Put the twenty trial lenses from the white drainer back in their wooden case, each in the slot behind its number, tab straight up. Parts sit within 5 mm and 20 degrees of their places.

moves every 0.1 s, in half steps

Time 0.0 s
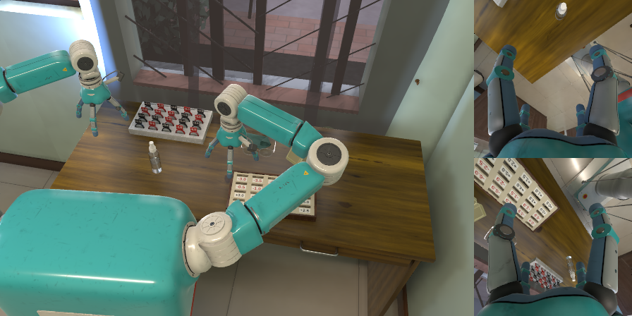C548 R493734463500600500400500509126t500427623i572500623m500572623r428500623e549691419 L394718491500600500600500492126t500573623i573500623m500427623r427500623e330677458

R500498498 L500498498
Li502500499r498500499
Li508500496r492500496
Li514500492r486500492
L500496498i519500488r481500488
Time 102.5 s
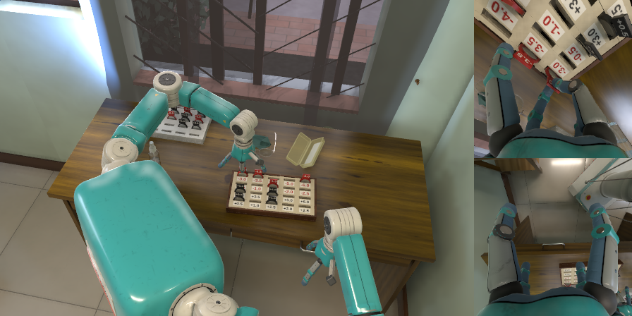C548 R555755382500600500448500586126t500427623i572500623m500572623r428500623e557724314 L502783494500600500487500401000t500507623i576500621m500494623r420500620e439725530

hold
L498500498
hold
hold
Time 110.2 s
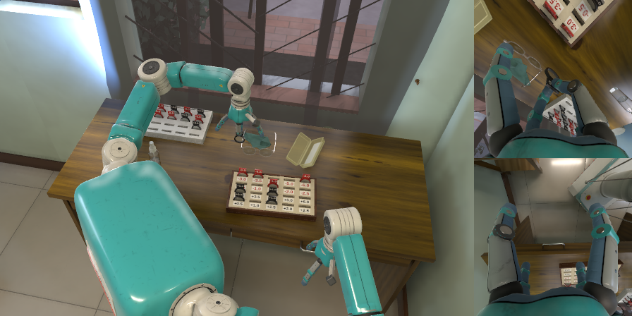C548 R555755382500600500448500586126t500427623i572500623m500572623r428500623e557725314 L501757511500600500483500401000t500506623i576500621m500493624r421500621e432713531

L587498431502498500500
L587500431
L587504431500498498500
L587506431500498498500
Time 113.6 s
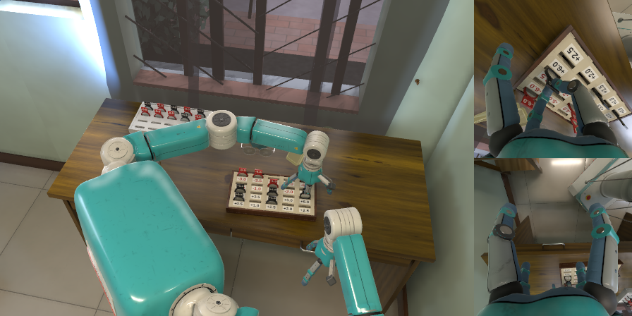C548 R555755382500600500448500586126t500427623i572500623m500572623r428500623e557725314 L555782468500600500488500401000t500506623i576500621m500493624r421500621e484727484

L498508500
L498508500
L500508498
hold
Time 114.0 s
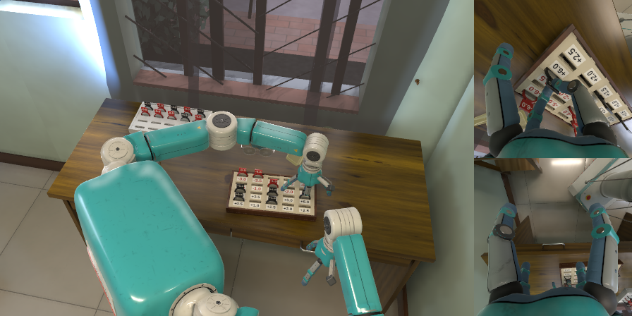C548 R555755382500600500448500586126t500427623i572500623m500572623r428500623e557725314 L555784468500600500488500401000t500506623i576500621m500493624r421500621e484728484

hold
hold
Lt500496497i499500500m500508495r501500500
Lt500499500i499500500m500503499
Lt500501500i501500500m500499500r499500500
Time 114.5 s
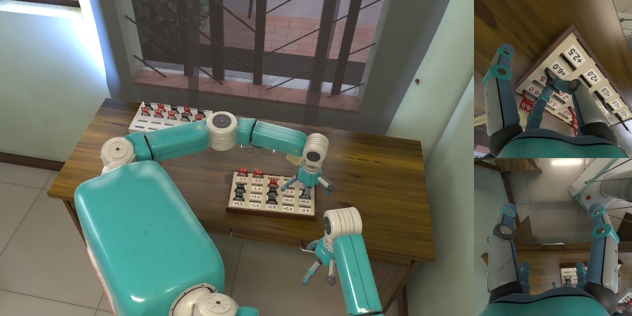C548 R555755382500600500448500586126t500427623i572500623m500572623r428500623e557725314 L555784468500600500488500401000t500507623i575500621m500493623r422500621e484728484

Lt500502500i501500500m500497500r499500500
Lt500503500m500496500
Lt500504500i501500499m500495500r499500499
Lt500504500i510500494r492500495
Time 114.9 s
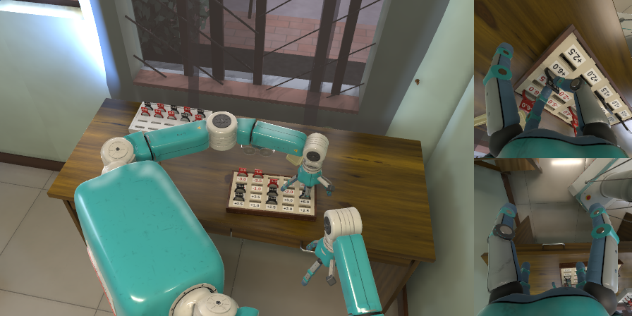C548 R555755382500600500448500586126t500427623i572500623m500572623r428500623e557725314 L555784468500600500488500401009t500511624i577500621m500489624r421500620e484728484

Li512500493m500497500r487500491
Li515500491r487500491
Li511500493r490500493
Lt500503500i508500494m500498500r494500495
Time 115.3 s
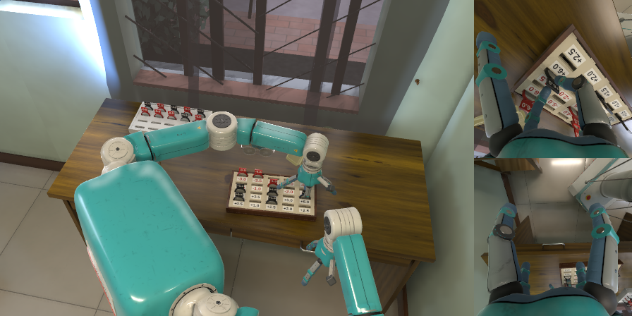C548 R555755382500600500448500586126t500427623i572500623m500572623r428500623e557725314 L555784468500600500488500401013t500513623i593500611m500487624r406500611e484728484

L498490498r496500497
L498478500
L495464503i503500498
L488458509
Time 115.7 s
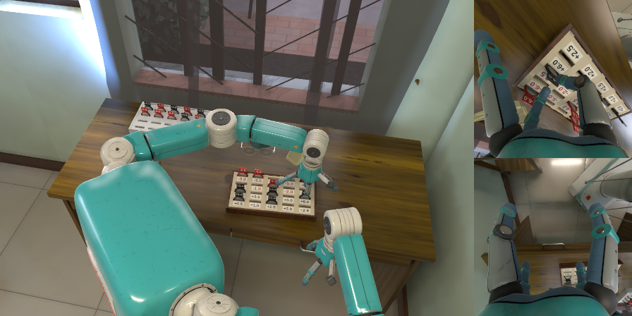C548 R555755382500600500448500586126t500427623i572500623m500572623r428500623e557725314 L554779469500600500488500401017t500515623i595500610m500485624r404500608e484726485

L474464520i502500498
L458472532500502500500
L441482546
L429488557
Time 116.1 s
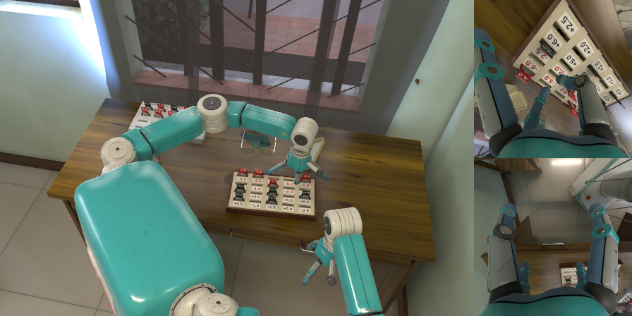C548 R555755382500600500448500586126t500427623i572500623m500572623r428500623e557725314 L544774477500600500487500401017t500515623i596500608m500485624r404500608e477723498

L421492565500502500500
L415490569
L415490567
L415488569500502502500
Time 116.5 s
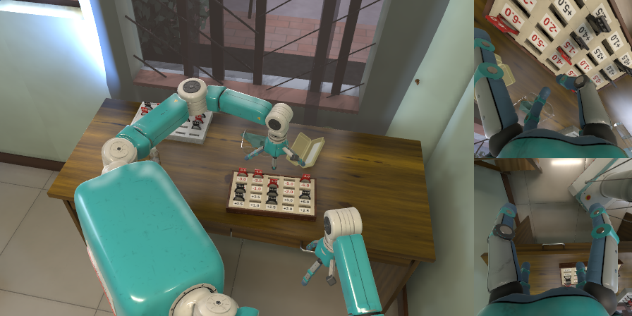C548 R555755382500600500448500586126t500427623i572500623m500572623r428500623e557725314 L526773492501600500485501401017t500515623i596500608m500485624r404500608e461722517

L415488569
L417490568500502502500
L417490568498504500500
L417490566e408484539
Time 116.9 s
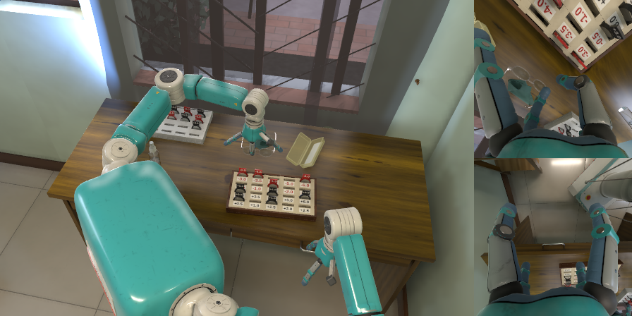C548 R555755382500600500448500586126t500427623i572500623m500572623r428500623e557725314 L508771507500600500483500401017t500515623i596500608m500485624r404500608e442720529

L415490569500502500500
L415492569
L415496569500502502500
L415496569500504502500
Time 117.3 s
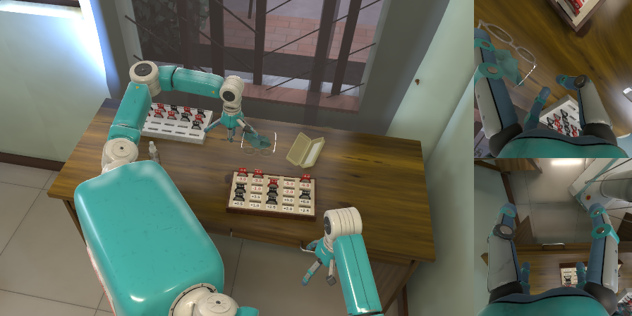C548 R555755382500600500448500586126t500427623i572500623m500572623r428500623e557724314 L490770523500600500482500402017t500515623i596500608m500485624r404500608e421717534

L417496568
L417496568500502500500
L417496568
L419496566500502500500
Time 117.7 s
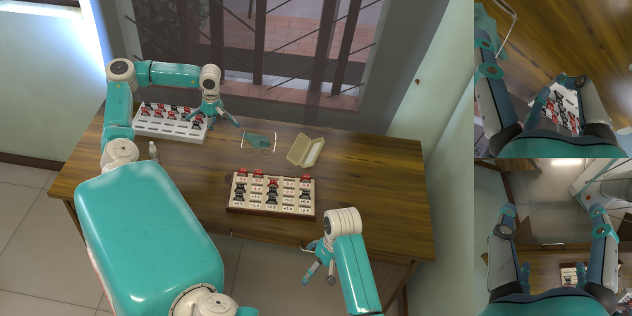C548 R555755382500600500448500586126t500427623i572500623m500572623r428500623e557724314 L472770538500600500480500402017t500515623i596500608m500485624r404500608e402715534

L426498562
L433500556
L445502545
L458504532500502500500
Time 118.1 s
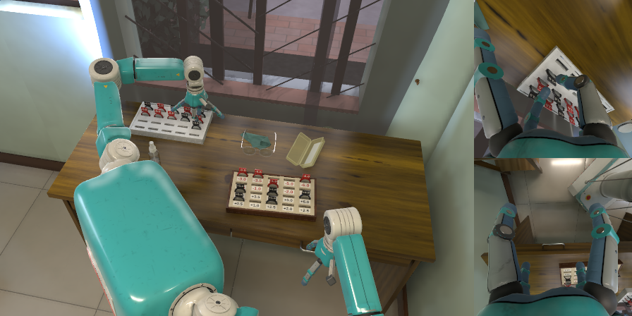C548 R555755382500600500448500586126t500427623i572500623m500572623r428500623e557724314 L459771549500600500479500402017t500515623i596500608m500485624r404500608e389712531

L472508521
L484510512
L495506505
L498502500
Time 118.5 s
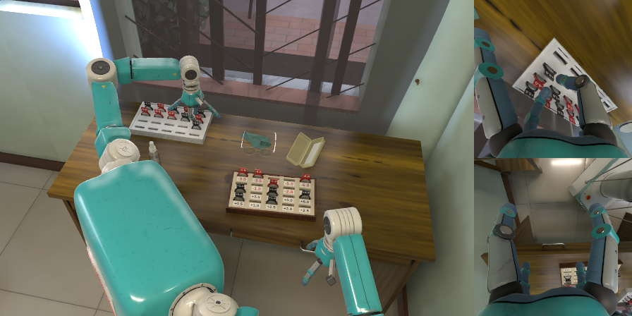C548 R555755382500600500448500586126t500427623i572500623m500572623r428500623e557724314 L456773552500600500479500402017t500515623i596500608m500485624r404500608e387712530

hold
hold
hold
L501502504500498500500
L502510510
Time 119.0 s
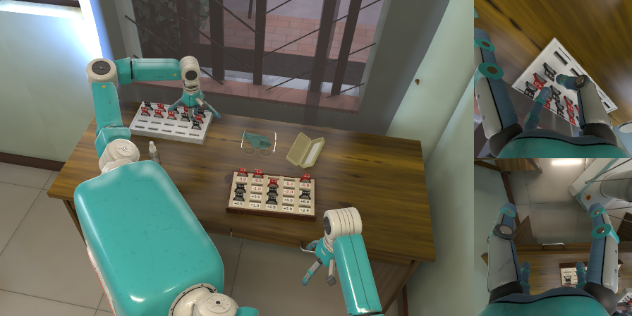C548 R555755382500600500448500586126t500427623i572500623m500572623r428500623e557724314 L456774552500600500479500402017t500515623i596500608m500485624r404500608e387712530

L503520512500498500500
L502526510t500495500m500505500
L501532506t500494500m500506500
L498534502t500494499m500506499
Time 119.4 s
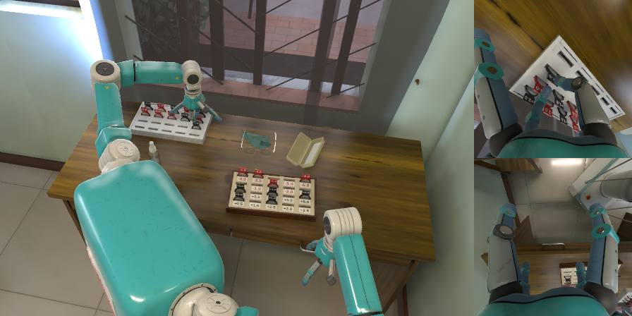C548 R555755382500600500448500586126t500427623i572500623m500572623r428500623e557724314 L457780554500600500480500402009t500511624i596500608m500489624r404500608e389714531

L498526500t500494499m500507499
L500514498t500495500m500506500
L500506498t500496500m500505500
Lt500499499m500504498
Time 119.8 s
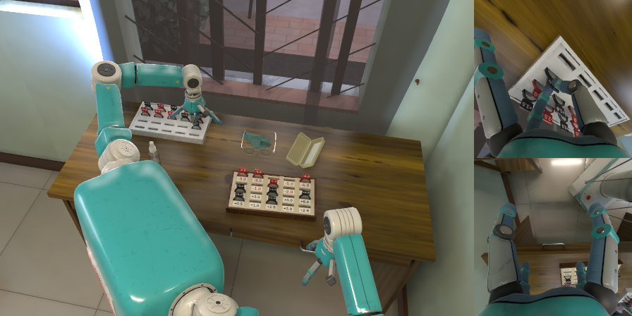C548 R555755382500600500448500586126t500427623i572500623m500572623r428500623e557724314 L457783554500600500480500402001t500507624i596500608m500493625r404500608e389715531

Lt500496497i497500503m500509494r502500502
Lt500494495i495500504m500511492r505500505
Li495500504m500509494r506500505
Lt500493496i495500504m500510494r506500505
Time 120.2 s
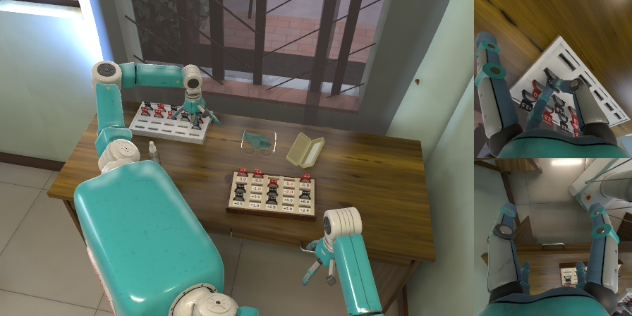C548 R555755382500600500448500586126t500427623i572500623m500572623r428500623e557724314 L457784554500600500480500402000t500507622i592500612m500494623r408500612e389715531

L500492500t500493497i495500504m500510495r505500504
L500484500i495500504r505500504
L500472500i494500504r505500503
L500456498i494500504
